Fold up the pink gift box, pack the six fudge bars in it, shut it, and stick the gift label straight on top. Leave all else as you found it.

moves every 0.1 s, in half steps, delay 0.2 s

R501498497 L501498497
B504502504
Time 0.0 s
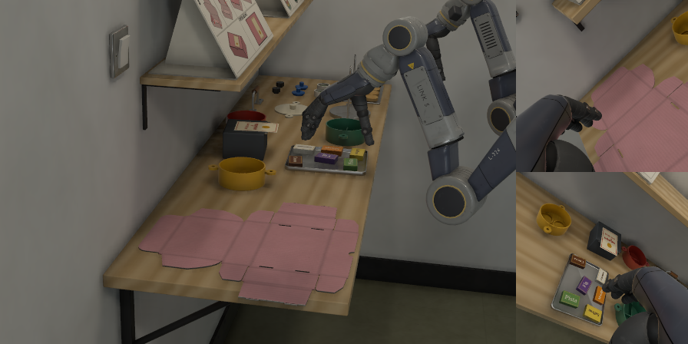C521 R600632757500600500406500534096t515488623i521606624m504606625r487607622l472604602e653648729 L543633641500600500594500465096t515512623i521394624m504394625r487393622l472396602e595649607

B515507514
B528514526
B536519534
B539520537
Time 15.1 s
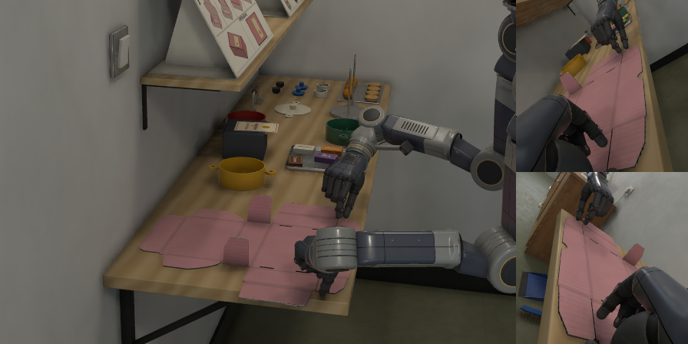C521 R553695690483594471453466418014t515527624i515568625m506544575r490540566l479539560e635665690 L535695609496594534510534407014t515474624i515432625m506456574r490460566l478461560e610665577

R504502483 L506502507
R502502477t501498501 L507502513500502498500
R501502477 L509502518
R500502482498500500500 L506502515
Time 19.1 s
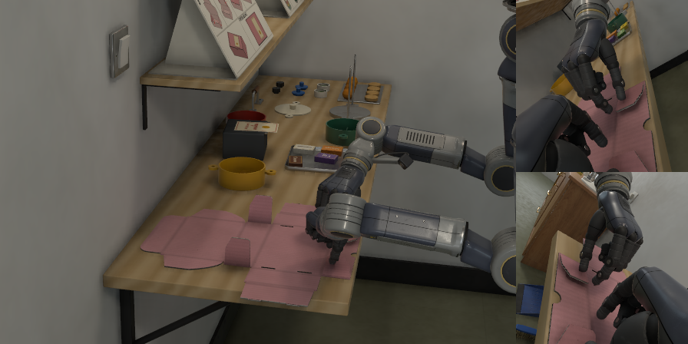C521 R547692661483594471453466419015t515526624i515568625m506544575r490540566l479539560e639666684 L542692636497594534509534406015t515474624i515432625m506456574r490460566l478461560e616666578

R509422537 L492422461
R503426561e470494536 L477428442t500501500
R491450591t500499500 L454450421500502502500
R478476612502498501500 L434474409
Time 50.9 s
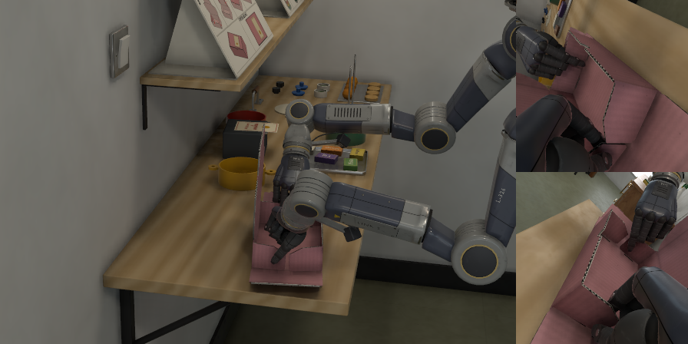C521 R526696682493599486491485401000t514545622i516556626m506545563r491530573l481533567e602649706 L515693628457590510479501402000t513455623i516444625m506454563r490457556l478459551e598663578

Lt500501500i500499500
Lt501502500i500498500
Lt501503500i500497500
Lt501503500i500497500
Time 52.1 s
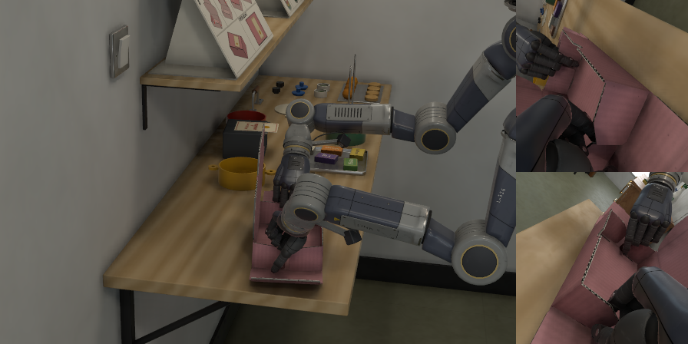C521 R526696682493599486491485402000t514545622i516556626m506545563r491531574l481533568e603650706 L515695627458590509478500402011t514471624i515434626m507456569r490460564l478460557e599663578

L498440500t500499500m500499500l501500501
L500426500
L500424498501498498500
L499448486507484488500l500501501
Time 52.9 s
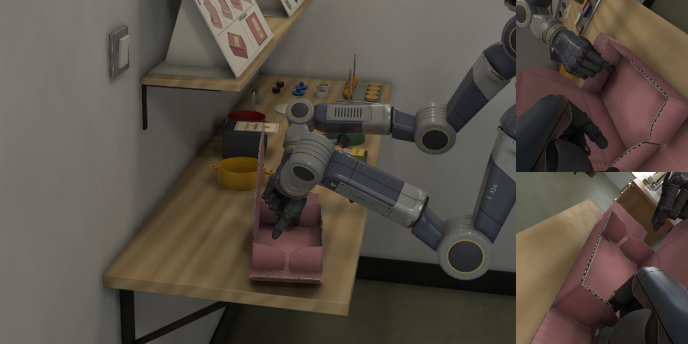C521 R526696682493599486491485402000t514545622i516556626m506545563r491531574l481533568e603650706 L515675624465593509490506401012t515472625i515434626m506457575r490460566l478461560e592661579

L497494462516464473500
L497494462516464473500
L497496462518462473500
L498496459518462473500
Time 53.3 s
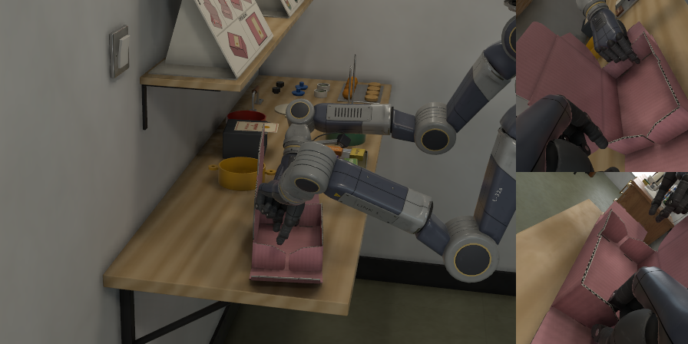C521 R526696682493599486491485402000t514545622i516556626m506545563r491531573l481533568e603650706 L515673615483597515524519405012t515472625i515434626m506457575r490460566l478461560e594661578

L498496459516464473500
L498498459516464473500
L498500459516462473500
L498502459518464473500
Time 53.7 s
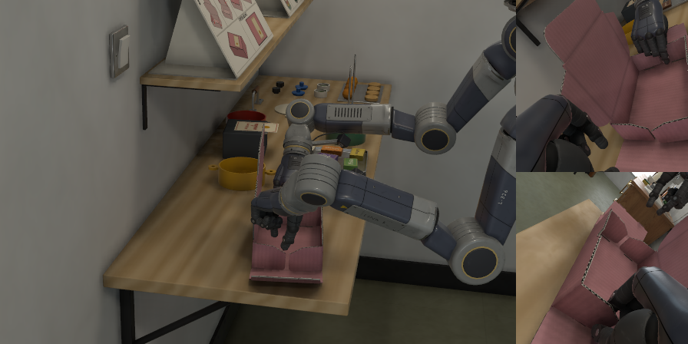C521 R526696682493599486491485402000t514545622i516556626m506545563r491531573l481533568e603650706 L515672608496597524551523417012t515472625i515434626m506457575r490460566l478461560e595662577

L499508461519464475500
L498520466521464476500
L499530469525464477500
L498540474528466481500
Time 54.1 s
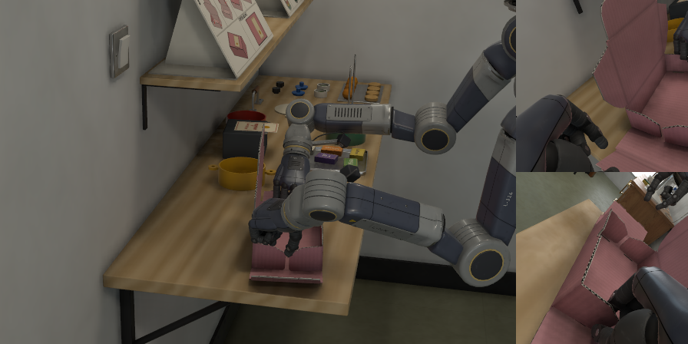C521 R526696682493599486491485402000t514545622i516556626m506545563r491531573l481533568e603650706 L515673599507592538576520438012t515472625i515434626m506457575r490460566l478461560e597662577

L497552480529468483500
L499564488529468483500
L501570496527468485500
L501566506518474491500
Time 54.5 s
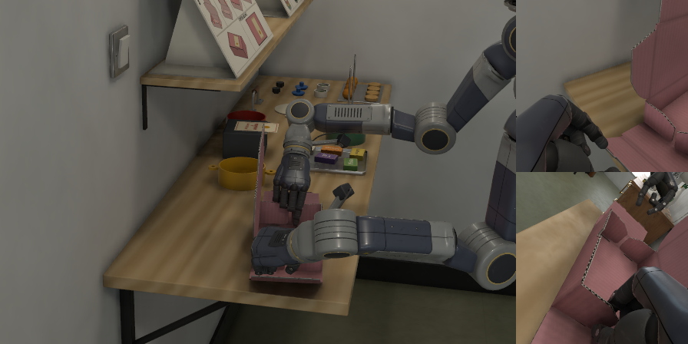C521 R526696682493599486491485402000t514545622i516556626m506545563r491531573l481533568e603650706 L515681594508581558592517464012t515472625i515434626m506457575r490460566l478461560e603664577

L500554510512484497500
L500532508506492501500
hold
L500500502
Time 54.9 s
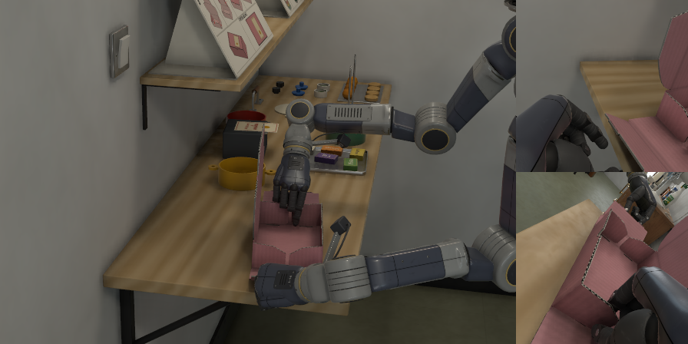C521 R526696682493599486491485402000t514545622i516556626m506545563r491531574l481533568e603650706 L514694595502570571598514484012t515472625i515434626m506457575r490460566l478461560e611665578

hold
hold
hold
hold
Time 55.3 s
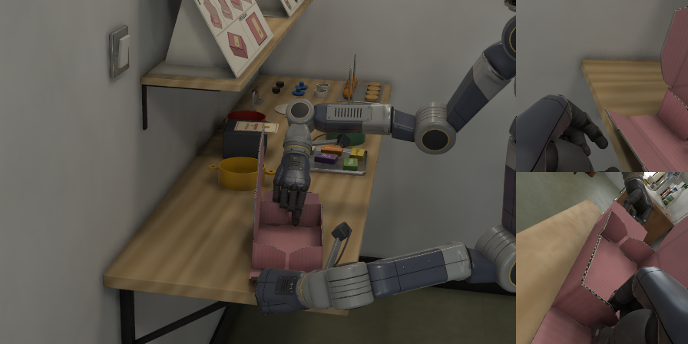C521 R526696682493599486491485402000t514545622i516556626m506545563r491531573l481533568e603650706 L515695596500570572598514485012t515472625i515434626m506457575r490460566l478461560e612665578

L502502500
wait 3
L499498529t500505500i500495500
L499498554
L497500556
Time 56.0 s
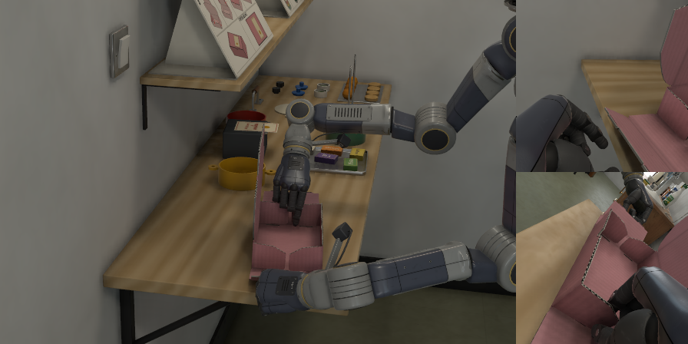C521 R526696682493599486491485402000t514545622i516556626m506545563r491531573l481533568e603650706 L515696596500570572598514485012t515472625i515434626m506457575r490460566l478461560e612665578

L496500544
L497500538
L500500535499500502500
L504496534499498515500
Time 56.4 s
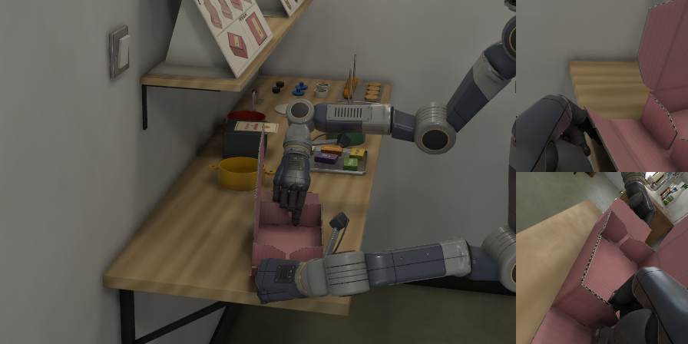C521 R526696682493599486491485402000t514545622i516556626m506545563r491531574l481533568e603650706 L514695606500570571598514485019t515477625i515429626m506457575r490460566l478461560e614666579

L508488531499500531500
L509474527498502542500i500499500
L511464526493504545500
L511462526491506546500
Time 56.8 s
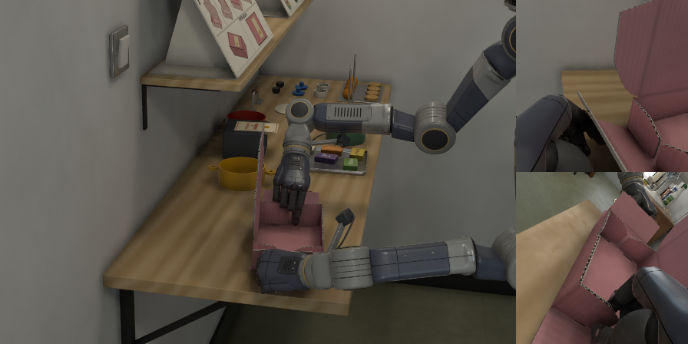C521 R526696682493599486491485402000t514545622i516556626m506545563r491531574l481533568e603650706 L515694613492570571596525486020t515477625i515429626m506457575r490460566l478461560e620666578

L511464528490510542500
L508470531486516536500
L506476533485522532500
L504482534484528527500i501501500
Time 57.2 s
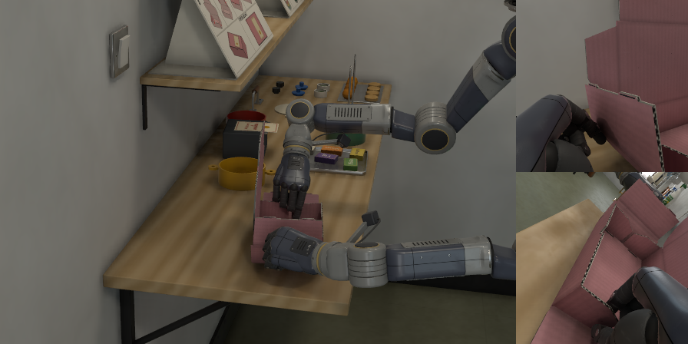C521 R526696682493599486490485402000t514545622i516556626m506545563r491530573l481533568e603650706 L516686619472569567582554479020t515477625i514428626m506457575r490460566l478461560e627666577

L504488532481530523500
L502492524482532521500
L503500522482536517500i501498500
L503504520481538513500
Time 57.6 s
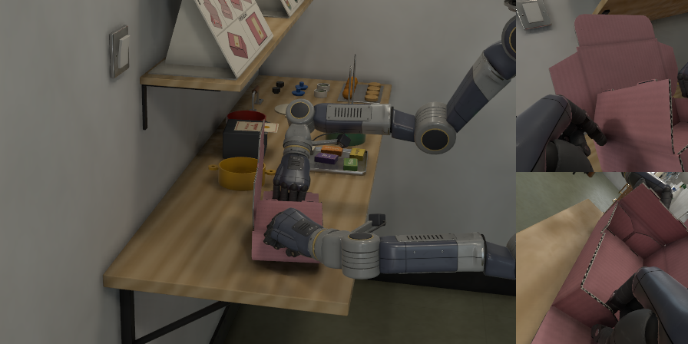C521 R526696682493599486490485402000t514545622i516556626m506545563r491530573l481533568e603650706 L517682625469571564563565458019t515477625i515430625m506457575r490460566l478461560e623666577

L505508521480542509500i501495501
L506510523477542508500i501492502
L506510523473542507500i500489503
Rr500500501l501500501 L504510517470540503500i500487503
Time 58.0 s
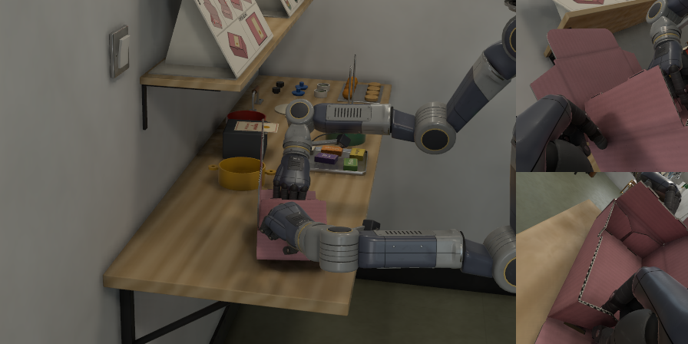C521 R526696681493599486491486401000t513545623i517555626m506545563r491531574l481533568e603650706 L517681626477576561541565436016t515478625i516437623m506457575r490460566l478461560e612665579

Rr501498498 L503510512465538498500i500491501
Rr501497497 L504514516457530494500i500492501
Rr501497497 L502516518451520492500i500495500
Rr501499498 L504518517447514493500i500499500
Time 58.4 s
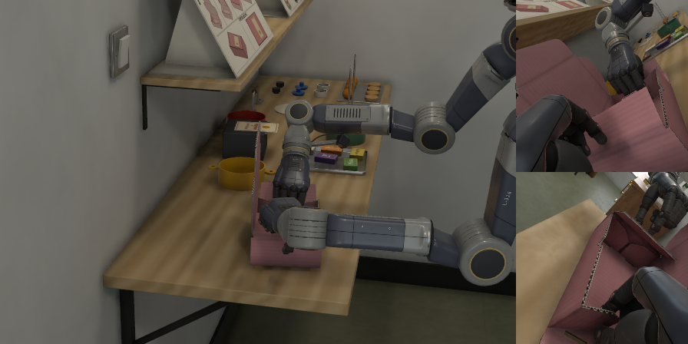C521 R526696682494599486491486401000t511545622i517554625m506545563r491531576l481533569e602649706 L518683630490587549516550415021t515477625i515427626m506457575r490460566l478461560e598663580

Rr500501500 L503518514447512495500i500502500
L502518510450512496500i500505500
L503520505452512497500i501506500
L502516501469508499500i501507500
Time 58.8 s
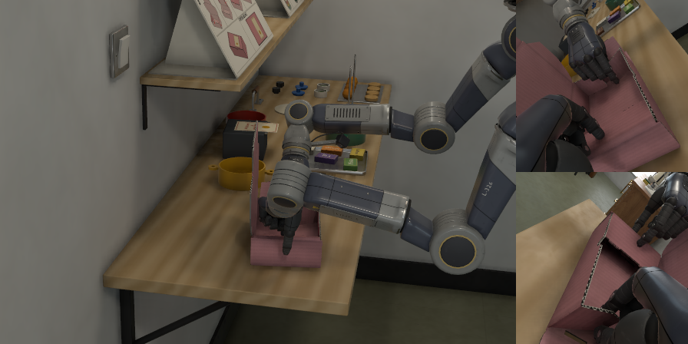C521 R526696682494599486491485402000t511546622i517554625m506545563r492529573l481533569e602649706 L519685632498599515505515401024t515477625i515421626m506457575r490460566l478461560e588659582

Li501508500
Li501508500
L501506494498498499500i501508499
Li501509499
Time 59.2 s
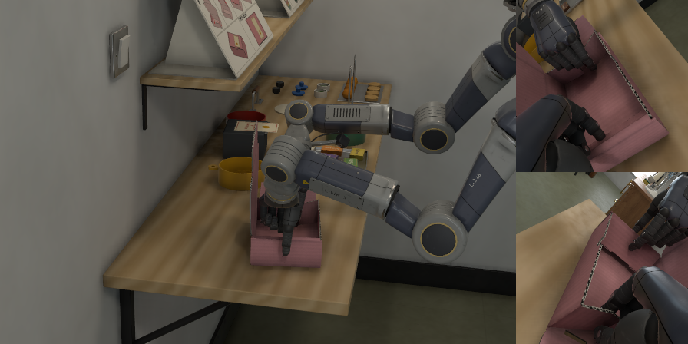C521 R526696682494599486491485402000t511546622i517554625m506545563r492529573l481533569e602649706 L519687633499600494498494400022t515477625i515424626m506457575r490460566l478461560e583656584

hold
Li501509499
hold
Li501509499
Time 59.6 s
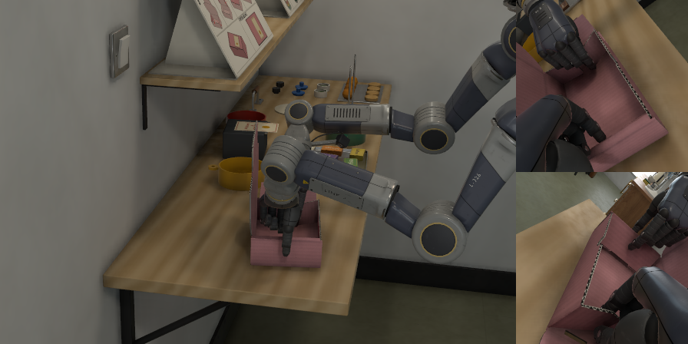C521 R526696682494599486491485402000t511546622i517554625m506545563r492529573l481533569e602649706 L519688633499600493499493400021t515478625i515426626m506457575r490460566l478461560e583656584

hold
Li501509498
Li501509498
Li501509498
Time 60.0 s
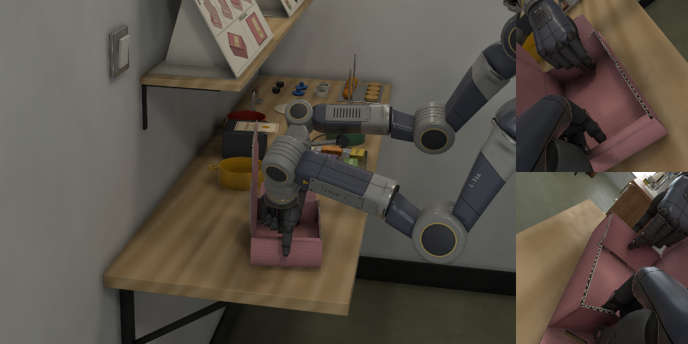C521 R526696682494599486491485402000t511546622i517554625m506545563r492529573l481533569e602649706 L519688633499600493499493400020t515477625i515427626m506457575r490460566l478461560e583656584

hold
hold
L501506512491500498500t500498500i500506499
L500510527485502499500t500494500i500501500
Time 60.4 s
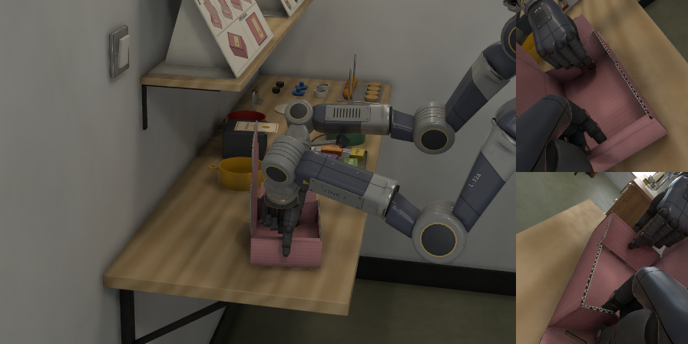C521 R526696682494599486491485402000t511546622i517554625m506545563r492529573l481533569e602649706 L519688633499600493498493400020t515477625i515429625m506457575r490460566l478461560e583656584

L498512519484502500500i500498501
L499512504485502499500t500495500
L500510498490502500500t500495500
L501510496494502499500t501493498i501509498m500500499l501500499
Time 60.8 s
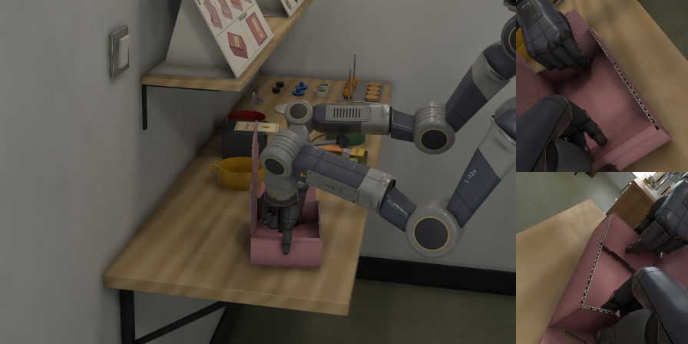C521 R526696682494599486491485402000t511546622i517554625m506545563r492529573l481533569e602649706 L519689636499599485497485401015t515473625i515430625m506457575r490460566l478461560e581654586

L500510498496500501500m500500498r500500499
L500512498t500494498i500510498m500500498r500500498l500499498
L501510498500500500500t500493498m500500498
L500508498t500492498i500507499m500500498r500499498l500499498
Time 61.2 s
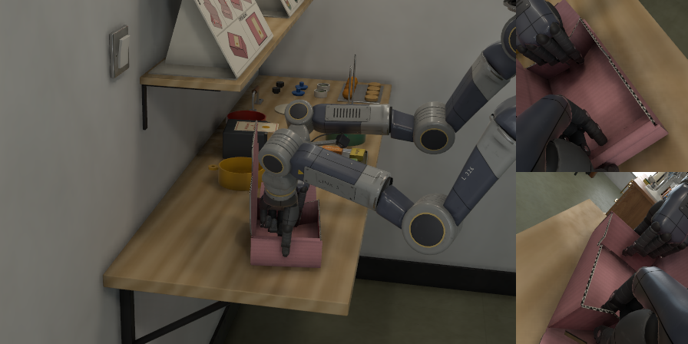C521 R526696682494599486491485402000t511546622i517554625m506545563r492529573l481533569e602649706 L519691635499598479496479402010t516469624i516432625m506457574r490460566l479461559e580654586

L500506500502500500500t501491498i501506499
L500506500504500499500t501490497i501506498m500500499r500500498
Lt501488496i501507498m500500499l500500499
Lt501486496i501507498m500500499r500500499
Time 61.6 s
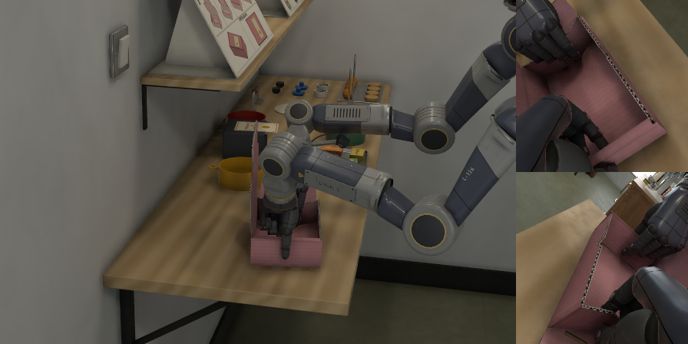C521 R526696682494599486491485402000t511546622i517554625m506545563r492529573l481533569e602649706 L519692635499598479496479402006t515467624i515437624m506457571r490459563l478460557e580654586

Lt501485496i501507499m500500499
Lt501484495i501508498m500500499r500499499l501500499
Lt501483495i501508498
Lt502482494i502508497m500501498
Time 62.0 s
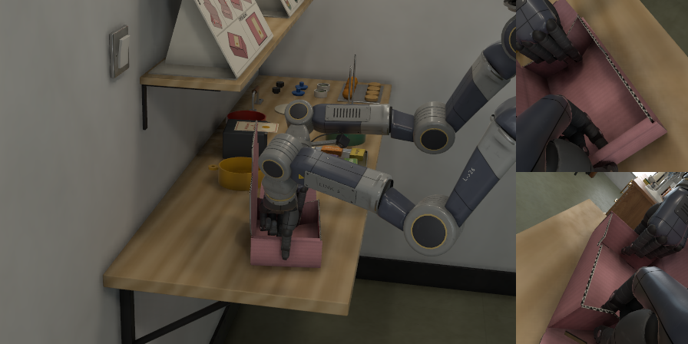C521 R526696682494599486491485402000t511546622i517554625m506545563r492529573l481533569e602649706 L519693635499598480496480402004t515467623i516440624m506456570r490459562l478460556e580654586

Lt502481493i502508497r500500499
Lt502480493i501508497l500500499
Lt503479492i501508497
Lt503478491i501508497m500501498
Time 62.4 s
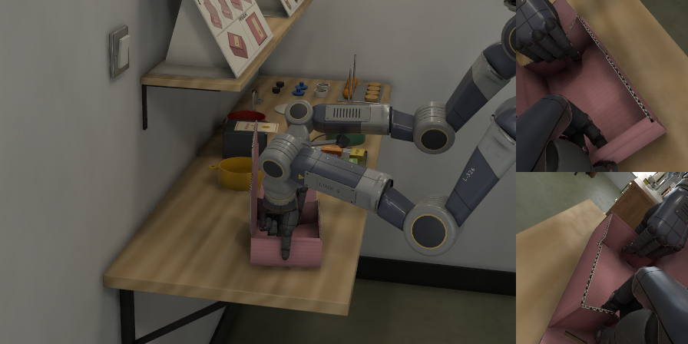C521 R526696682494599486491485402000t511546622i517554625m506545563r492529573l481533569e602649706 L519693635499598480495480402002t515466623i517443623m506455570r490459561l479460555e580654586

Lt503477491i501509497r500499499
Lt503476490
Lt503475489i501509496m500501498
Lt504474488i502509496r500500499l500499499
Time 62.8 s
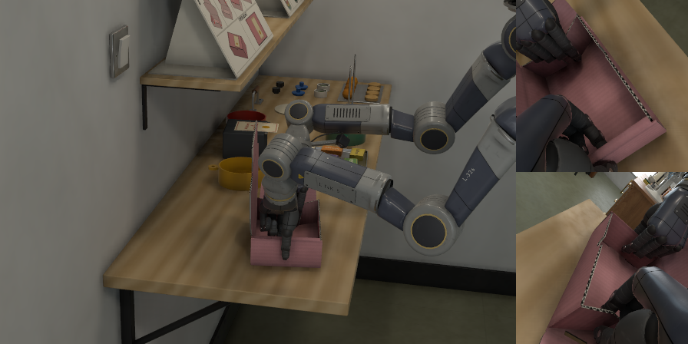C521 R526696682494599486491485402000t511546622i517554625m506545563r492529573l481533569e602649706 L519693635499598480495480402001t515465623i517445622m506454569r490459560l479460555e580654586

R504518501t506521490i504478489r499501501 L500500502506498501500t504473488i502510496
R503518505t500502499i500498499r500500501 L500496500514498499500t504472487i502511495m500501498
R504518507t500499500i500501500r501500500l501500500 L501492498520500499500
R504518507t501497500i501502500r501500500l501500500 L501488498527500500500t504470485i502512494m500501498r500500499
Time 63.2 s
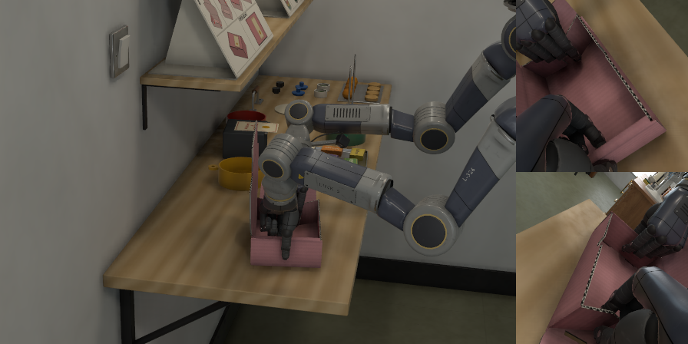C521 R526696682494599486491485402000t511545622i517555625m506545563r492529573l481533569e602649706 L519693635499598480496480402000t516465623i517446622m506454569r490458559l478459554e581654586

R504518507501500498500t501496501i500502500r500500501l500500501 L499486496533498498500t505469485m500501498
R504520507t502491501i499505499m500500502r499502499l500501499 L499488494539498499500t505467483i502512494l500500499
R506520507t504487502i499505499m500498505r498506495l499503494 L498492492545498499500t505466482i502512494m500502500
Rt506485503i499505500m500498509r498508494l499505492 L498496490547500499500t505464481i503513494m500502500r500499499
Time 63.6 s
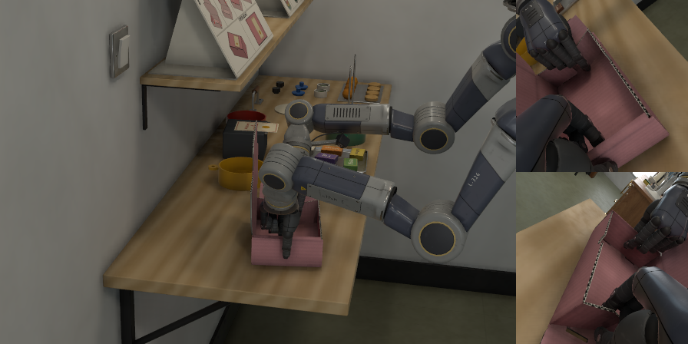C521 R526696683494599486491485401000t510544622i516559626m506545563r493529572l481533569e602649706 L519691635500600497495497400002t516466624i517447622m506451569r490458559l478459553e583656584

Rt506483504i499502501m500499508r498510496l499503495 L498502492541500498500t505463480i503514493
Rt506483504i500499500m500500507r498506499l499503497 L502514500t505462480i504523489m500502500
Rt503493503i500496499m500501506r499504500l500502498 L503524503i501527486m500502499
Rt503502501i501490497m500500501r500501498l501501497 L503532505i501528485l501500499
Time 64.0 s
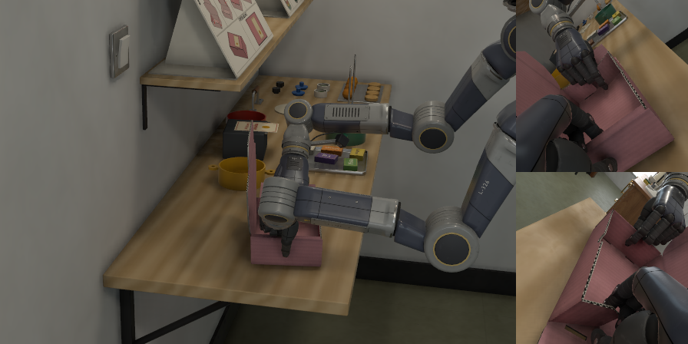C521 R525696683493599486491486401000t513539621i515565626m506543570r491538565l479537562e602649706 L518691634500596528495528404000t517462622i521444623m506451568r490458558l478459553e587658581

Rt503509498i502485495m500500497r500500497 L504538507489500499500t503466481i505532481r499500499
Ri502486495r500500497l501500497 L502542510477500497500t504465480i506533480m500502499
Rt502505499i502489497m500500497r500500497 L502544510468500497500
Rt500498501i501495499m500500497r500501497l501500497 L504544509468500497500t504464479i506534479m500502500l500499499
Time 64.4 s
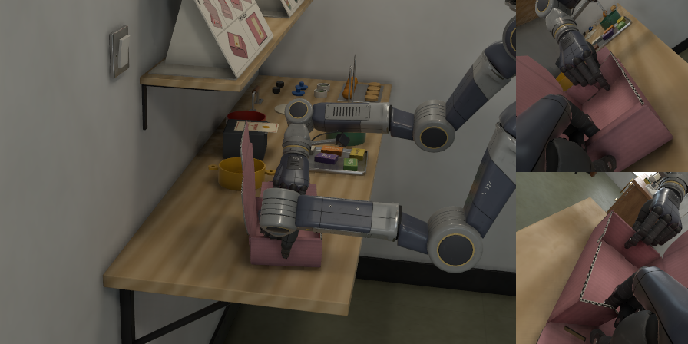C521 R526696683493599487491486401000t514540622i515562625m507543571r490541563l479539559e602649706 L519692634499596529496529404000t517460622i517442624m506451567r490457557l479459552e588658581

R506518507t500496502i500497500 L504546507474500496500t505463478i507535478m500502500r500499499
Rt500494502i500499500m500501498r500501497l500500498 L503544505484500496500
Rt501493503i499500500m499500500r500500499l500501499 Lm500502500
Rt501492503i500501500m500500502r500500501
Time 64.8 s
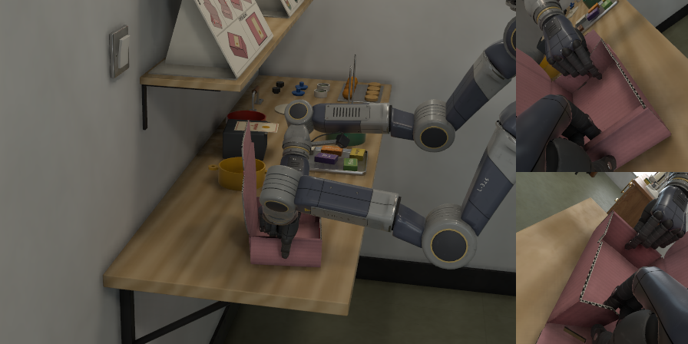C521 R526697683494599486491486401000t515544621i516560625m507544566r490542559l480539556e601649706 L518692635498599512496512401000t517460622i517443623m506453563r490457556l478458551e586657583

Rt501491503m500499503r500499502
Rt501490503i500501500m500499504r500499503l500501501
Rr500499503l500500502
Rm500500504
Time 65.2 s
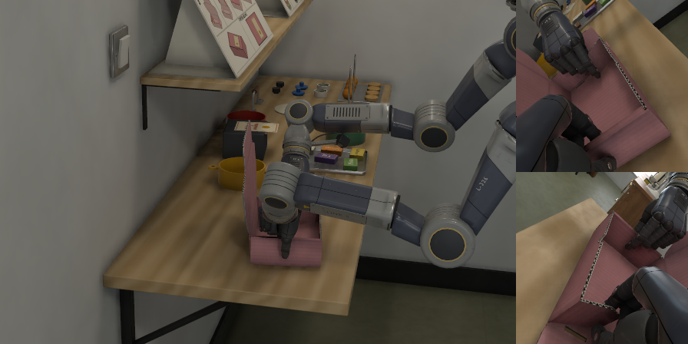C521 R526697683494599486491486401000t515544621i516561625m507544567r490541560l479539555e602649706 L518692635498599511496511401000t517461622i517443623m506453563r490457556l478458551e585657583

Rr500500502l500500502
Rt500491503 Lt503468483i505529484m500502500
Ri500499500m499500503 L503544503493500496500t502474488i504522489m500501499r500500499
Rr500500501 L503544503489500497500t501482493i502515494
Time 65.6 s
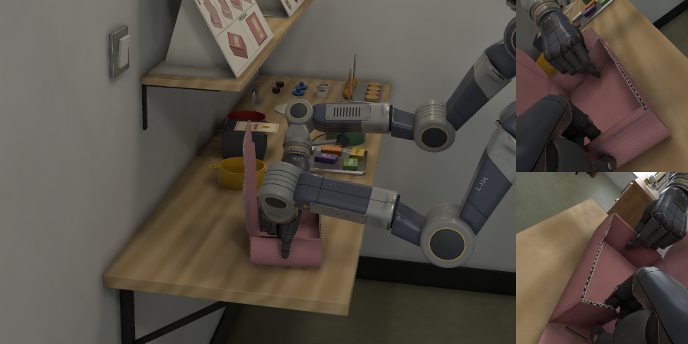C521 R526696683494599486491486401000t515543621i516563625m507544569r490541563l479539557e602649707 L518692635498599511496511401000t517461622i517443623m506453563r490457556l478458551e585657583

Ri500499500m500500503 L503544503485500498500t500486496i501510497
Rm500500503l501499501 L505542503483500498500t500488496i501507498m500502501
L504540501483500496500t500489497i501505499
L504540499486500495500t500490497i500503499
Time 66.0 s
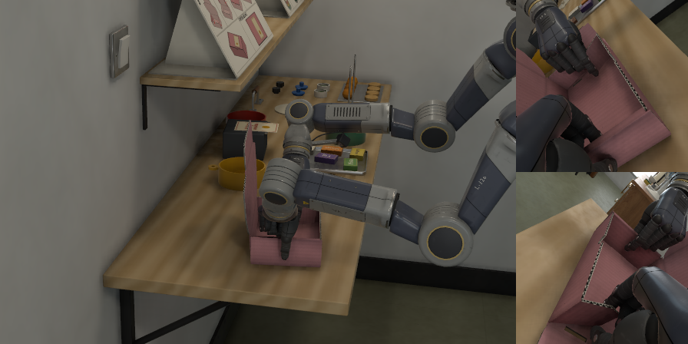C521 R526696683494599486491486401000t515542622i516564626m506544570r490541564l478540558e602649707 L518693635498600506496506400000t516463623i516445623m506454560r490457555l478458551e585657583

Lt500491497i500502499
Lt500491498i500501500
hold
L505536497t500492498i500501500
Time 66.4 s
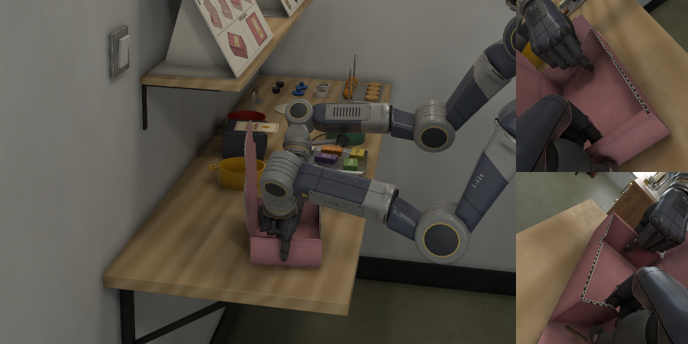C521 R526696683494599486491485401000t515542622i516564626m506543570r490541564l479539558e602649707 L518693636497600499496499400000t516465624i516445623m506455558r490457555l478458551e584656584

Rt500491503r500500501 L505530497499500494500t500495499i500500499m500500502
Rt500489503i500500499 L504518499505502495500t500499500m500500501
Rt500487503i500501500r500500501l500500501 L504508501507504494500t500501500i500499500
Rt499486503r500500501 L504500501499502496500t500502499i500497500
Rt498483503i499501500m500500503 L504496501t500503499i499496501
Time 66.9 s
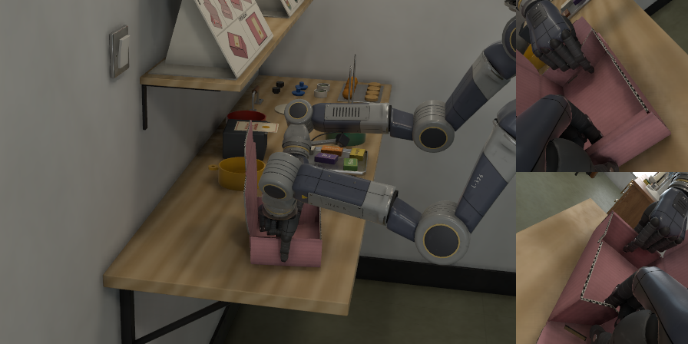C521 R526697684494599486491485401000t517543621i516565625m506543571r490540565l479539559e602649707 L518693636499600502494502400003t516467625i516444623m506455558r490457555l478458551e584657584

Rt497480504 L504496501496500499500t500507499i499493501m500502502r500501502l500501501
Rt497478505m500500504 Lt500506500i499493501m500501505r500502504l500502504
Rt497476505i500499500 Li500494501m500501510r500502507l501503504
Rt497475505 L500490502502500500500i500496501m500501508l501501505
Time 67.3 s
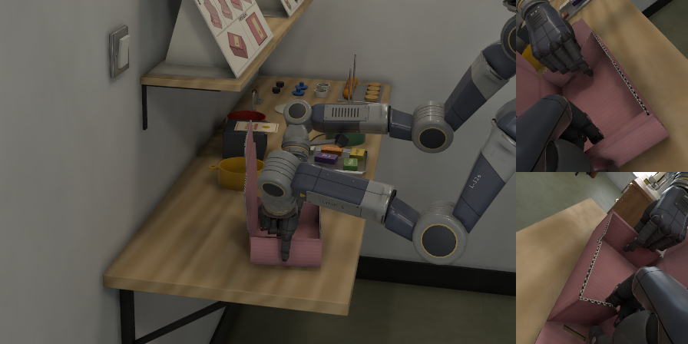C521 R526697683494599486491486401000t517540621i515567626m506543573r490540566l479539559e602649707 L519692636500600500494500400010t516472624i516438624m506456559r490458557l478459551e584656584

Rt497473505i500498500 L500470500504500499500i500497501m500500510
R505512505t497471505m499501501 L501450506506498501500r500500502l500500502
R506496507t497469504i500497499 L503440522502494500500r500500502l500500502
R506482507t497470503i500499499 L507458546498488499500m500499502r500500502
